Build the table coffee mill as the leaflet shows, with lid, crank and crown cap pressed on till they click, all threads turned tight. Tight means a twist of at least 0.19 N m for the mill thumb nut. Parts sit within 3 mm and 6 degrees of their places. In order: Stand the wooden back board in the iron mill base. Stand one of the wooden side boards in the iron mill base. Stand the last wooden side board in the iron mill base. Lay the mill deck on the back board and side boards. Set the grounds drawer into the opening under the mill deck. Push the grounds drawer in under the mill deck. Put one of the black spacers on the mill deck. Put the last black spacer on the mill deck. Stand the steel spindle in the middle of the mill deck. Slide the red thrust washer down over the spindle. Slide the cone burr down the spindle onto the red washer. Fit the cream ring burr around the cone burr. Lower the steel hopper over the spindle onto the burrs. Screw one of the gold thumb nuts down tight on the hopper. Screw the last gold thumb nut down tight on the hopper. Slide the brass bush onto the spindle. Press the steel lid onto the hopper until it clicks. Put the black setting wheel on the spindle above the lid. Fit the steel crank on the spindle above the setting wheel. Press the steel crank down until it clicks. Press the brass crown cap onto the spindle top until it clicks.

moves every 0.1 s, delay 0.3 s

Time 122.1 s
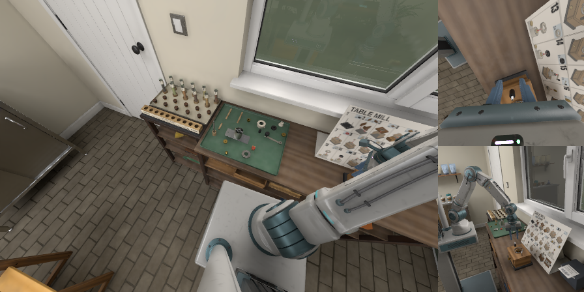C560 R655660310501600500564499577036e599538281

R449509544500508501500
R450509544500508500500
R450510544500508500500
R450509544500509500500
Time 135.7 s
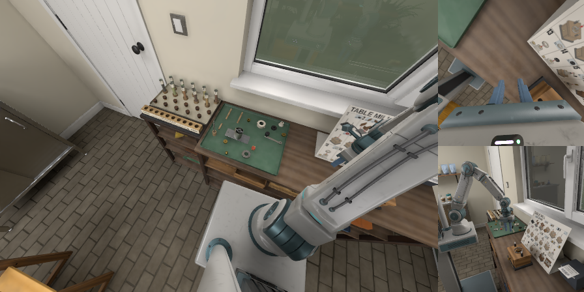C560 R628653319501600499590500544028e578528287

R437500529500497501500
R438500528500497501500
R438500529500497501500
R437500529500497500500
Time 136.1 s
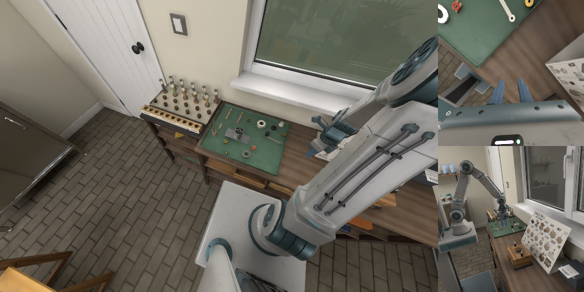C560 R602653330501600499588499548028e566525288

R437500529501497500500
R438500529501497501500
R438500529500497501500
R438500529
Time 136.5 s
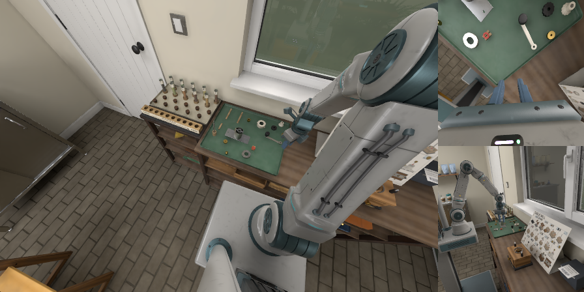C560 R577653342501600499586500552028e556525291

R437500529500498500500
R437500529501497500500
R438500529e471512518
R437500529500497501500e470514518
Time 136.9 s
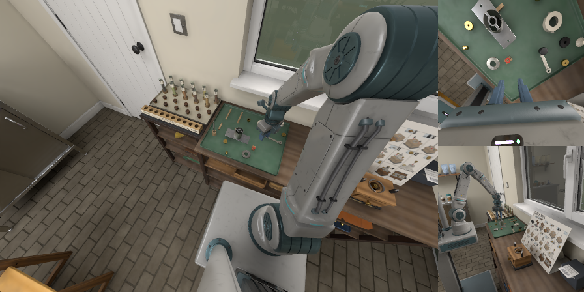C560 R551653354501600499584500555028e547527297

R438500528
R440500528500498501500
R445500526501498500500
R451500523501498500500
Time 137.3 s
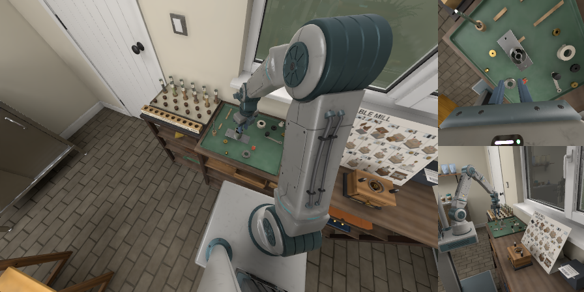C560 R525653365501600499582500558028e535531304

R460500518
R469500514500499501500
R477500510
R484500508
